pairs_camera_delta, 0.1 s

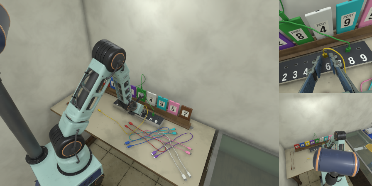R 16 118 1126, 32 23 92, 85 35 -38, 26. Base. Camera 865, 3 -78 -62

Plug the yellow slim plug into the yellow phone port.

position x=-15 y=-9 z=-21 rotation rx=-0.5 ry=-0.1 rz=+0.1
